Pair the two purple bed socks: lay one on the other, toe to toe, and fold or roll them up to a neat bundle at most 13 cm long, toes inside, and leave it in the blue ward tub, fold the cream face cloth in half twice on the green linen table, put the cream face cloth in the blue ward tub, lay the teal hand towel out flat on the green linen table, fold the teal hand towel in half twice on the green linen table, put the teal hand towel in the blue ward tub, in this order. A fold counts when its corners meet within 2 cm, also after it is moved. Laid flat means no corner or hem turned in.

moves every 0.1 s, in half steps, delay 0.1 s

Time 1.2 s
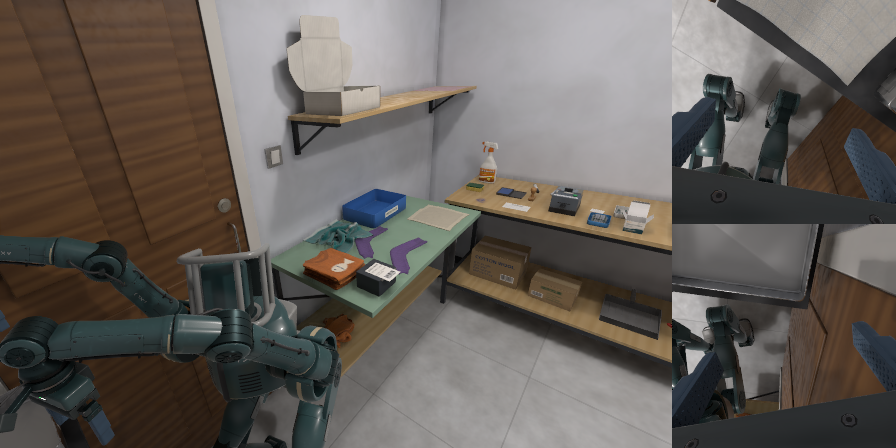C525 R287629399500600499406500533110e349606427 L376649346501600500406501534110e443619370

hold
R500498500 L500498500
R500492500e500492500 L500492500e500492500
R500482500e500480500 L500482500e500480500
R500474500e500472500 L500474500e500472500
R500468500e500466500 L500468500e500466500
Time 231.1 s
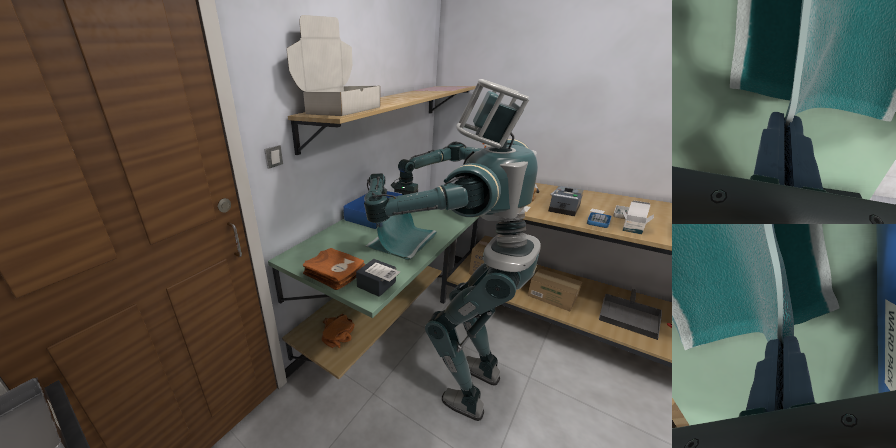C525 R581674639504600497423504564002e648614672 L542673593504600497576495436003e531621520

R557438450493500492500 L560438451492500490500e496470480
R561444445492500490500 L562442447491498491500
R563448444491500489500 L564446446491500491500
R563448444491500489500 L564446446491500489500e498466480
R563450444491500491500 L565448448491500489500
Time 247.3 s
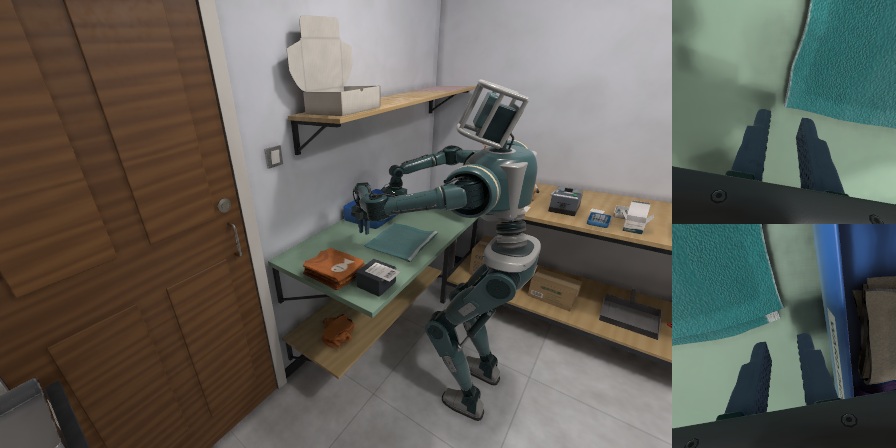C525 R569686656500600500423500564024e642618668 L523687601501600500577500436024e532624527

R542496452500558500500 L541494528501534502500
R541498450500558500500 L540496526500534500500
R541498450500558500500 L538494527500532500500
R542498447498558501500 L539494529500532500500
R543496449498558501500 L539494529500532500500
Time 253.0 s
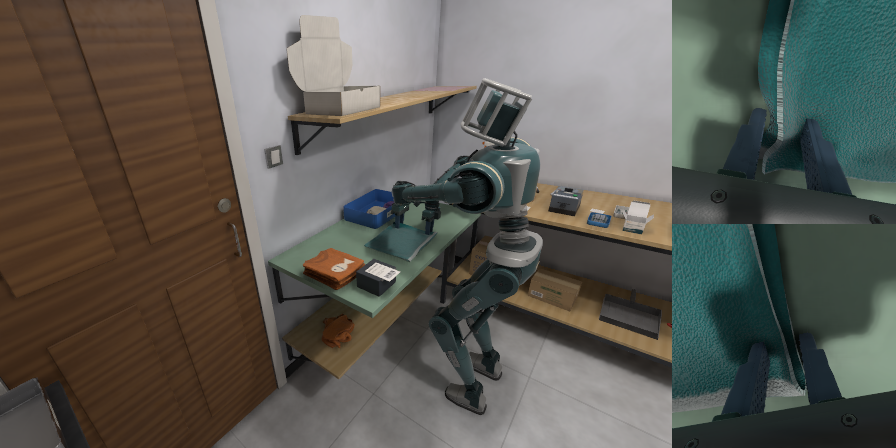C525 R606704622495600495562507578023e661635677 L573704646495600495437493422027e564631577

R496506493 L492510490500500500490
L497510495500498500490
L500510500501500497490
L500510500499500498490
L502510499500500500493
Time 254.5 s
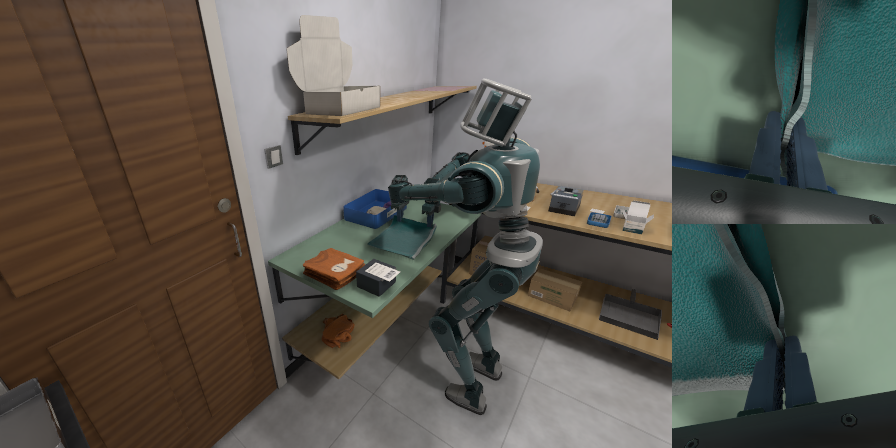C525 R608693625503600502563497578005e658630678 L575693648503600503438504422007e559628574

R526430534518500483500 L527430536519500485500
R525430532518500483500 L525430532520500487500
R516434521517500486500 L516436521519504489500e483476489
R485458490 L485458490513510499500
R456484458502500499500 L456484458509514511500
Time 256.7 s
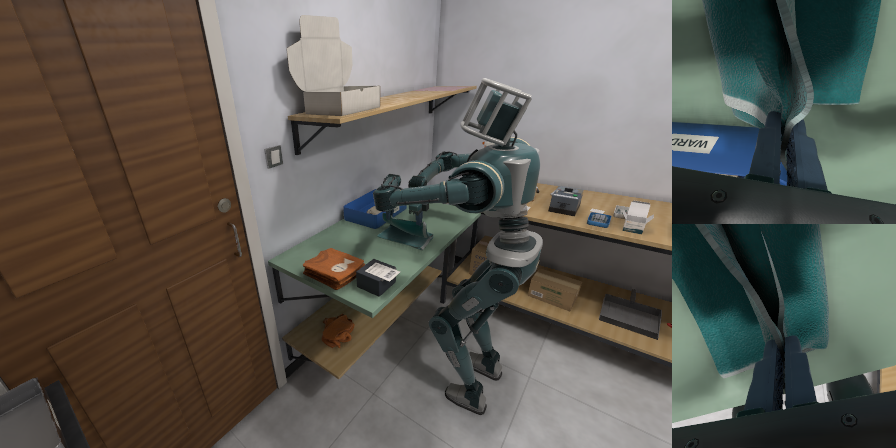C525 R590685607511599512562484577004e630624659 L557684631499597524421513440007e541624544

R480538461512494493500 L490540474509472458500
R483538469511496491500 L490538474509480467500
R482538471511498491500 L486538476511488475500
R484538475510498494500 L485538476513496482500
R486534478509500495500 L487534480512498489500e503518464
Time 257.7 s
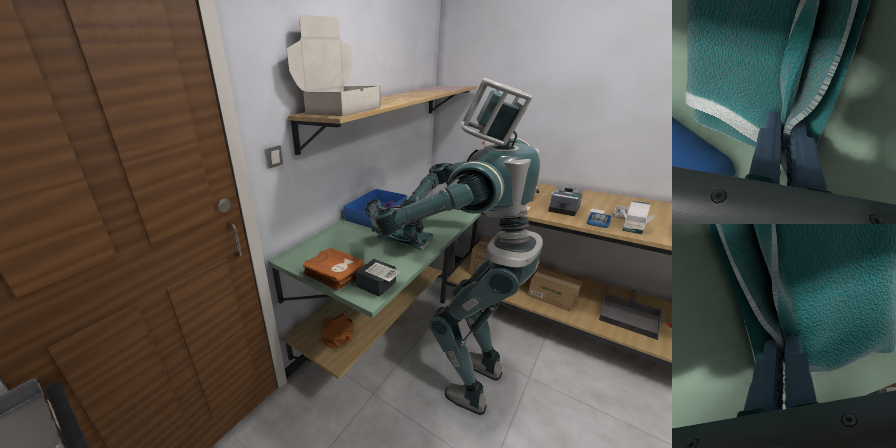C525 R583700594520594527556466576005e618631636 L552700620529587541448550430007e541637524

hold
hold
L501498502
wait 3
R500500500500500500525 L500502500500500500523
hold
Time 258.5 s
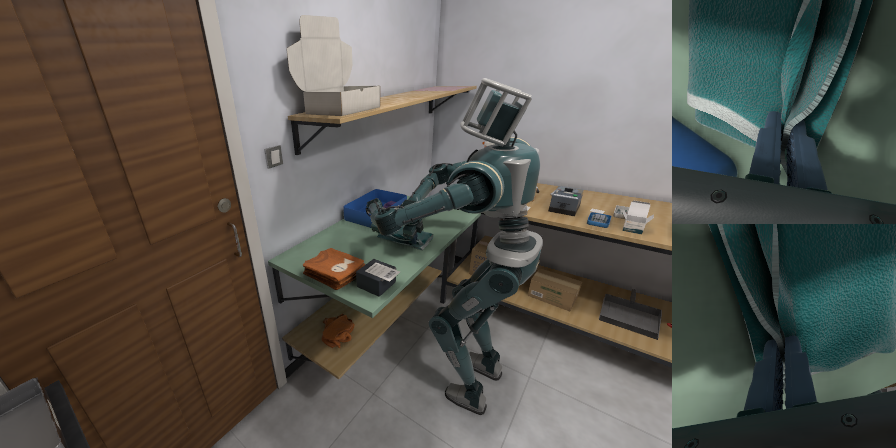C525 R583700594520594527556466576005e618631636 L552699621529587540448550430007e541637524

L500500500
hold
hold
hold
R494488494497500502500 L493490492493500504500
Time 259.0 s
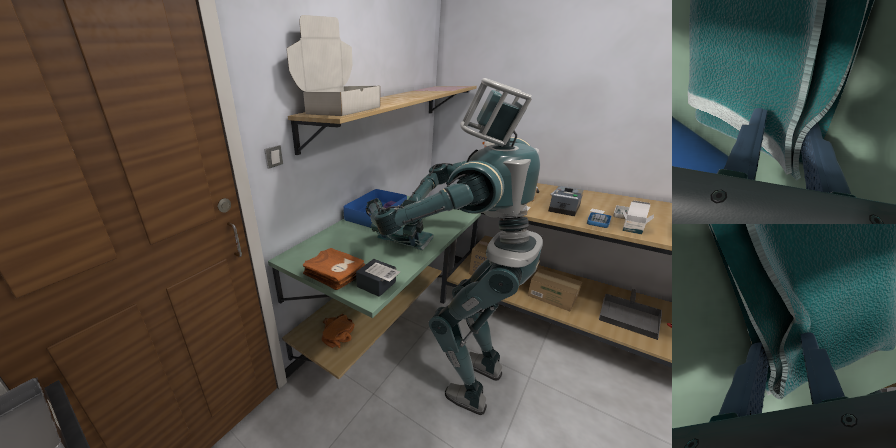C525 R583700594520594527556466576030e618631636 L552699621529587540448550430030e541637524

R486468483489498509500 L484468479482498512500
R494454490483496511500 L477456479472488516500
R516452516481490511500e523474563 L474460487467472511500
R533458543482486508500 L477472496467460507500
R544466558483484507500 L479482503470452508500
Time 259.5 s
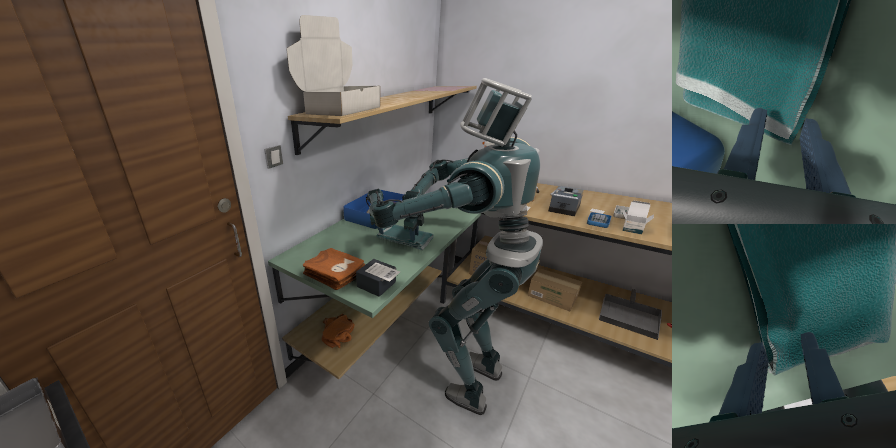C525 R583691593512598517554479581030e620627644 L547692617518595526453531418030e539630528

R552472565486482508500 L482486508474448507500
R553474567488482507500 L481488511476448506500
R553474567488484507500 L483490510477448508500e507480546
R551472568488484507500 L483488510479448512500
R540480551491486505500 L486490508485460510500
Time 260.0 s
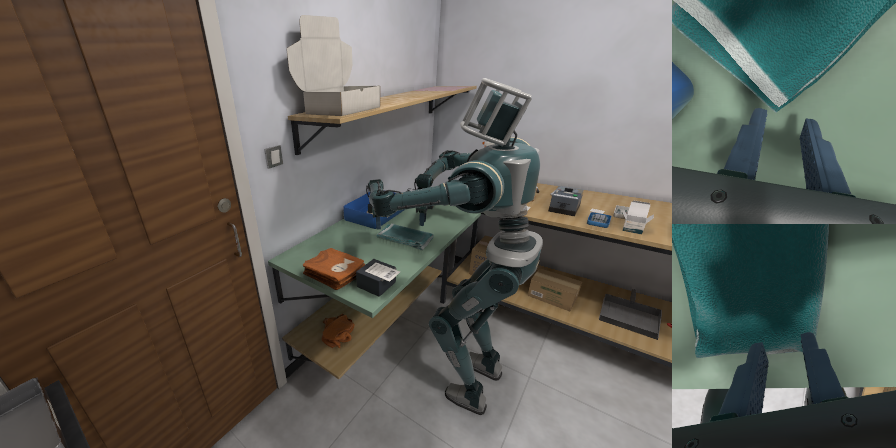C525 R596683611503600504542495591030e640623669 L542688618505600506497506400030e540624540

R520490523 L493496504494480506500
L497500499
hold
hold
R497508499500508500537 L532498521499526498537
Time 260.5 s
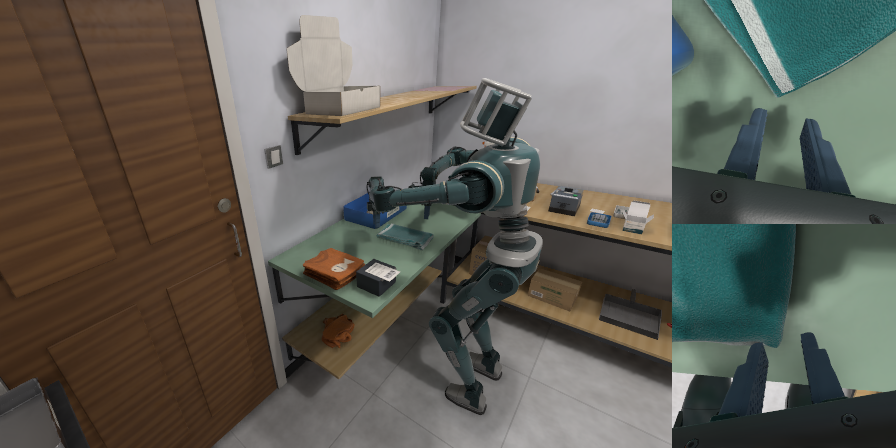C525 R601680618500600500536500593030e649622675 L540687619500600500516500401030e541623545

R495514496500518500500 L563496543499552498500
R495514496500522500500 L575496552502560499500
R494514497500520500500 L572496552502558499500
R494514497500520500500 L573496549500558500500e528496555
R495518496497520502500 L570500548498558501500e533492559
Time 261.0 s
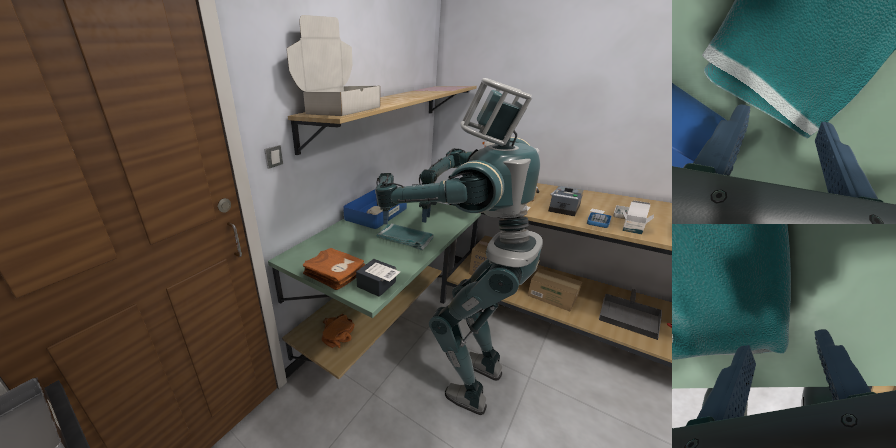C525 R600683617500600500549499587056e648624674 L555686630501600500474500404061e545623555

R494534494487518510500e522520506 L558520539488548507500
R494550494481512515500 L540540526480534513500
R498560497483506511500 L521554513483520511500
R499562498490502508500 L506560503490506508500
R497560499496500505500 L499558498
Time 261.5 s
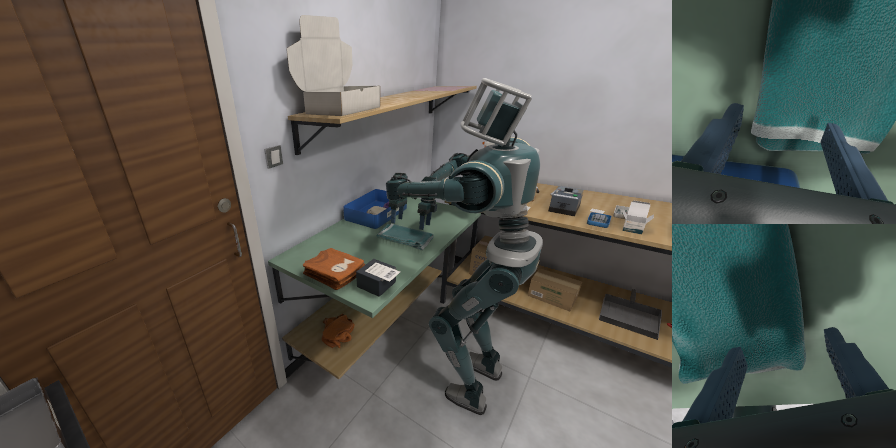C525 R599694616493599490560513579067e654631675 L569693639492599489439487422067e557625572

R500552500 L499550498
R502532499 L500530500
R500510500 L500510500
hold
hold
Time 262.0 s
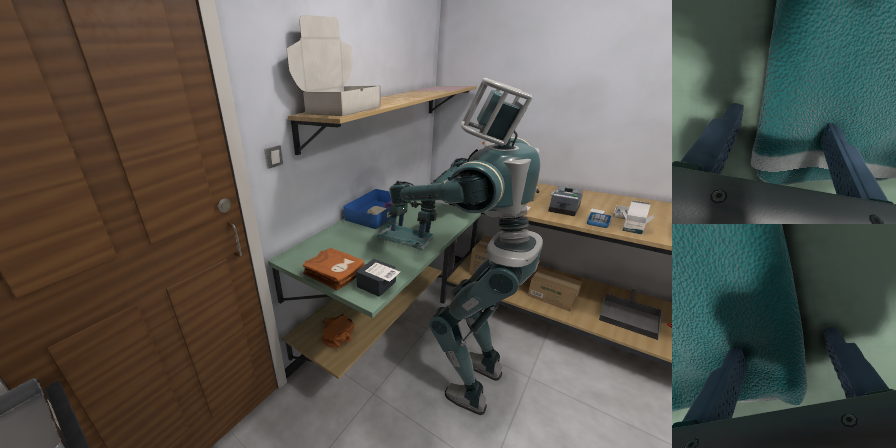C525 R599704616490599488560516578067e657637674 L569703639490599488440484422067e560630574

hold
L500506500
L499508498
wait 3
R496506493499500498460 L493506492499500498460
R485502481499500498460 L484504479499500498460
R476502470500500500460 L477502471500500500460
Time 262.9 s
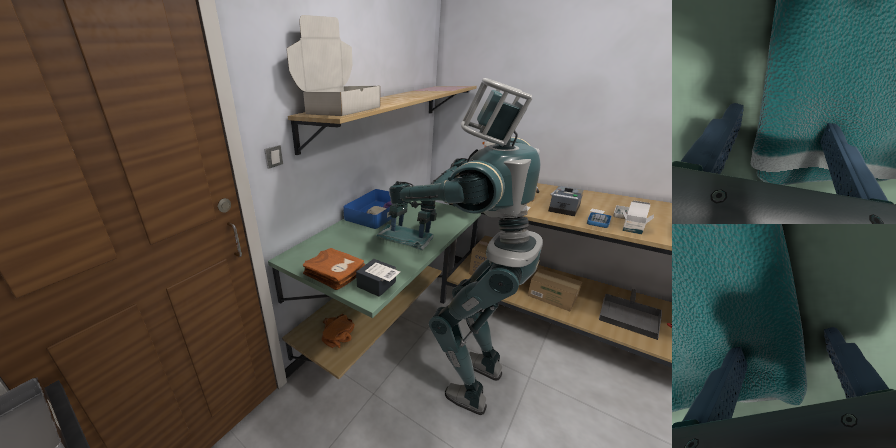C525 R598704616491599488560515578067e656637674 L568703638491599488439485422065e560630573

R480502472500500500460 L478502473500500500460
R488502482500500500490 L485504481500498500490
R495504491500500500490 L491506489500498500490
R498506497501500497490 L497506495499500498490
R500504500501500497490 L498506497499500498490
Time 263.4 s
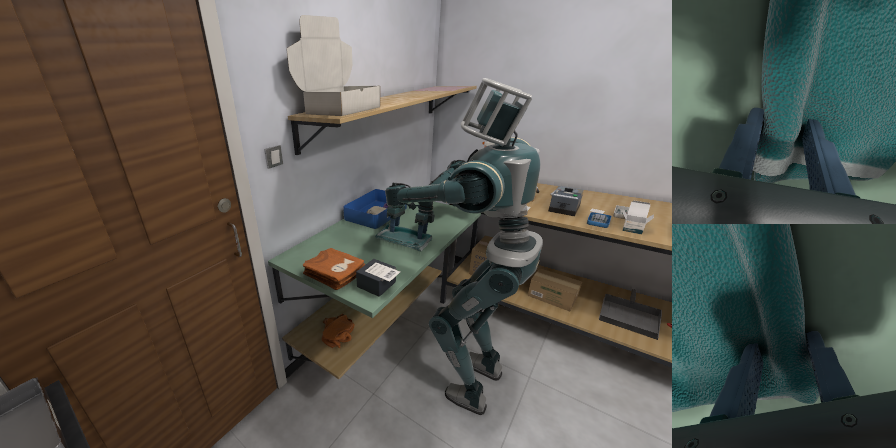C525 R594703610490599487560516578036e651638671 L564703633490599488439485422035e555630568

R504506503501500497490 L501506502502500499490
R504506503502500499490 L499508503500500500490
R503506501502500499490 L499506498500500500490
R503508501501500497490 L500508500502498499492
R501510502501500497493 L498510501501498497492
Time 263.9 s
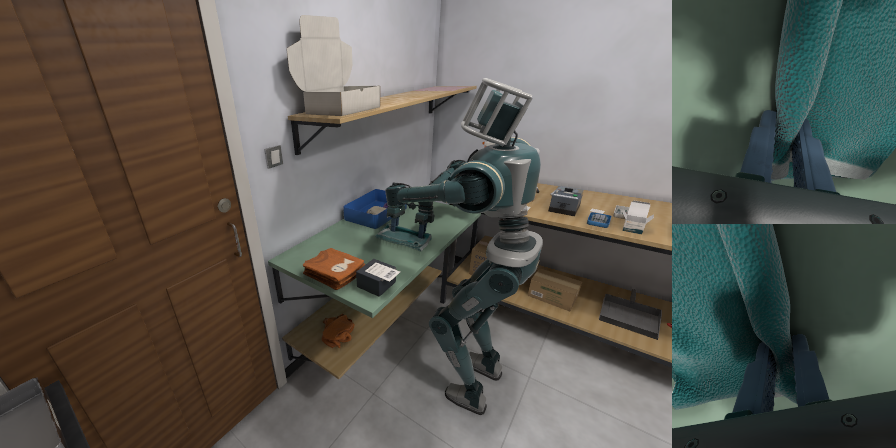C525 R594703610490599488560516578015e651638671 L564702633490599487439484422016e555629568

R501510502501500497493 L498508501501500497493
R502510503501500497494 L498510501500500500494
R503512505501500497495 L498510501500500500494
R503512505501500497495 L498510501502500499495
R502512503501500497495 L498510501502500499495
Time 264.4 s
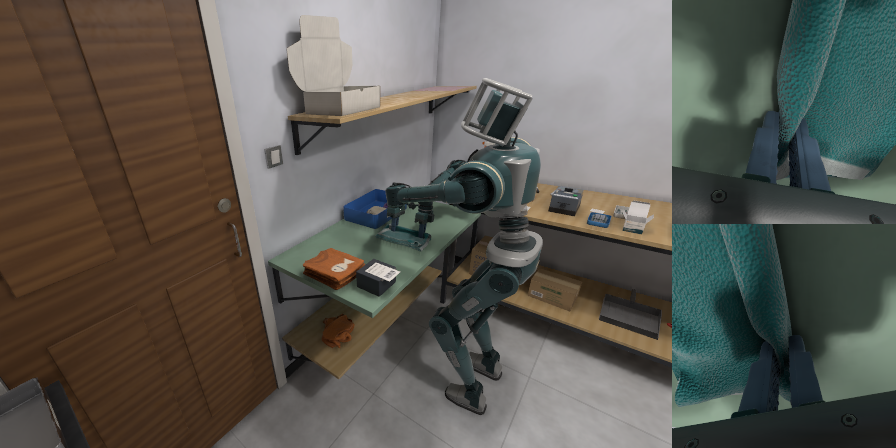C525 R594702609490599487560516578010e650638671 L564702633490599487439484422010e555629568

R502506503503500496500 L497506499502498499495
R499482498510500492500 L493482495508498493500
R492454490516500487500 L489454488514500488500
R487436484516500487500 L485438481516500487500
R485432481512498489500 L484432479513498490500
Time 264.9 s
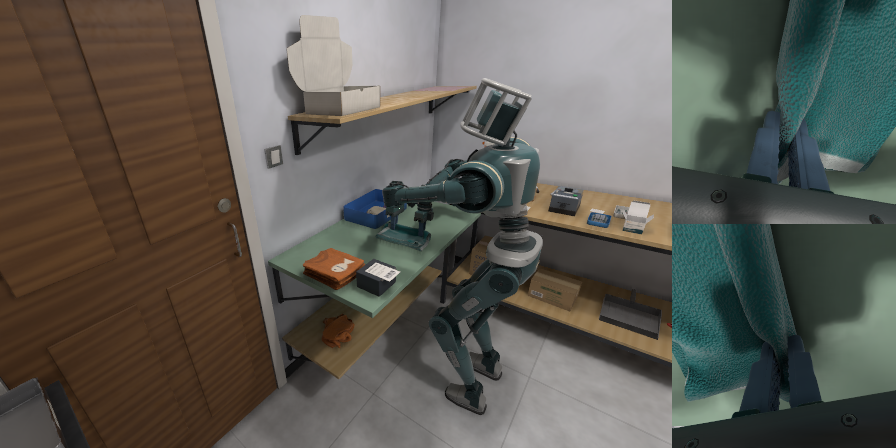C525 R593698609495600493561509579009e645636669 L563698632495600493439491421009e551628563

R485434481510496492500 L483432477508496493500
R484432479504494495500e463460482 L479432475504492495500
R488428486501486497500e476454493 L477428471502484499500
R495424498502474499500 L479422470500474500500e480458468
R507424521502458499500 L484424472500458500500e484460470
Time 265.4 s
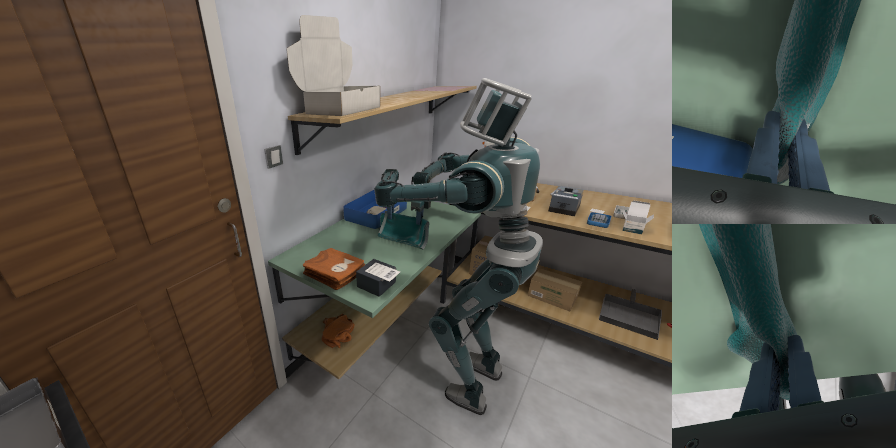C525 R589678604501600500556500583009e634625664 L558678625500600500444500417009e542620551

R514428542500444500500 L489428476500444500500e487466473
R516440553499440498500 L496440480500440500500e491472480
R515452556501438497500 L498452480500438500500
R514464558500436500500 L505466481500436500500
R511474560500436500500 L511474483500436500500
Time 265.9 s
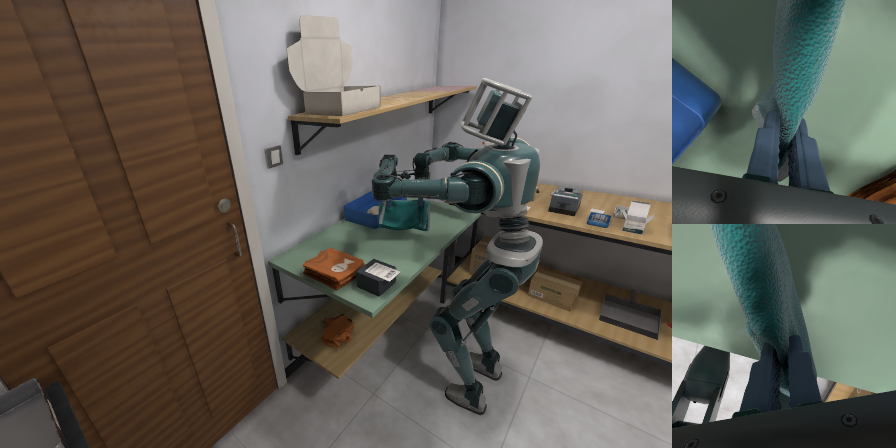C525 R592660615501600500509500600009e640614671 L555660618500600501490501400009e539611544

R506484561501438497500 L516482484500438500500
R500490562501436497500 L521490484500436500500
R496494559502436499500 L524496486500436500500e498492497
R494496558500438500500 L528498489500438500500
R491498558500436500500 L533498489500436500500
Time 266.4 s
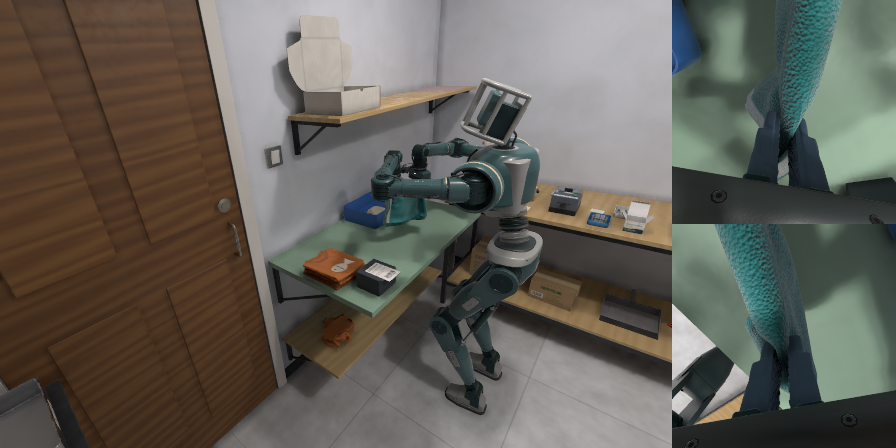C525 R593656631501600500452501588009e650612677 L560656613500600501547501412009e538609541

R490500551502440499500 L532500491499440498500
R492502532502462499500 L520500496497462499500
R498502513 L505500497498486501500
hold
hold
